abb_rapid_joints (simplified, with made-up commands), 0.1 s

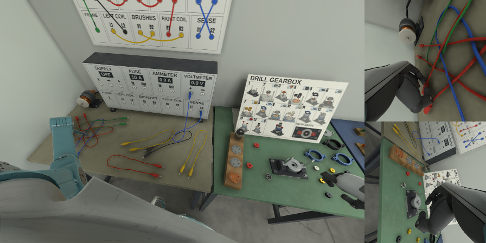R joints -8 30 25 130 52 -83 -51, 376 -371 163, 30 -26 -92, 66 75 0, 11, tips 18 28 106, 17 66 108, 6 43 74. L joints 11 23 51 68 -15 -49 -12, 269 745 3, -36 38 -85, -73 -69 0, 1, tips 18 -34 106, 19 -57 108, 7 -44 70. Torso joints 406. Base. Head 21 51. Camera 110 28 618, 59 23 -77, 36 -93 0
T_ROB_R: MoveAbsJ [-8.1,29.7,25.0,129.5,52.4,-82.9,-51.3], v10, fine, tool0;
T_ROB_R: g_MoveTo 11.1;
T_ROB_R: Set_thumb [17.9,28.2,106.4];
T_ROB_R: Set_index [17.4,65.7,107.8];
T_ROB_R: Set_middle [6.4,43.0,73.6];
T_ROB_L: MoveAbsJ [10.8,23.4,50.7,67.7,-15.1,-48.7,-12.4], v10, fine, tool0;
T_ROB_L: g_MoveTo 1.4;
T_ROB_L: Set_thumb [17.8,-34.1,106.2];
T_ROB_L: Set_index [19.4,-57.2,107.6];
T_ROB_L: Set_middle [6.5,-43.8,69.7];
Set_torso [406.3];
Set_base [0.0,0.0,0.0];
Set_head [21.2,50.5];

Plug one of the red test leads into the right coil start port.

T_ROB_R: g_MoveTo 11.3;
T_ROB_R: Set_thumb [18.4,28.3,106.7];
T_ROB_R: Set_index [17.4,65.7,107.1];
T_ROB_R: Set_middle [6.3,43.3,73.5];
T_ROB_L: MoveAbsJ [9.8,22.9,50.5,75.4,-13.3,-54.9,-14.8], v400, fine, tool0;
T_ROB_L: g_MoveTo 0.6;
T_ROB_L: Set_thumb [17.8,-39.6,103.7];
T_ROB_L: Set_index [19.3,-51.7,105.1];
T_ROB_L: Set_middle [6.5,-43.8,66.7];
Set_base [0.2,0.1,0.0];
